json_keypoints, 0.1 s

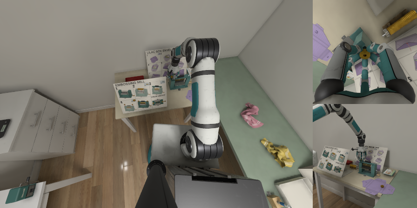R 680 81 153, -1 0 -100, 98 18 -1, 28, tips 0 -22 147, 20 -6 147, 13 18 147, -13 18 147, -21 -6 146. Base. Camera 6 191 921, 44 3 -90, 6 -100 0
{"arm": {"points": [681.1, 81.4, 272.7, 656.6, 76.8, 152.9, 703.9, 85.7, 152.5], "thumb": [0.0, -22.2, 146.7], "index": [20.1, -6.5, 146.6], "middle": [12.6, 17.5, 146.8], "ring": [-12.9, 18.3, 146.7], "little": [-20.7, -6.4, 146.4]}, "base": [0.0, 0.0, 0.000]}

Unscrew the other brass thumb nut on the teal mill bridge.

{"arm": {"points": [681.1, 81.4, 272.8, 658.8, 77.2, 153.0, 701.7, 85.4, 152.7], "thumb": [0.0, -21.2, 146.7], "index": [19.1, -6.5, 146.6], "middle": [11.6, 16.5, 146.8], "ring": [-12.9, 17.3, 146.7], "little": [-19.7, -6.4, 146.4]}}
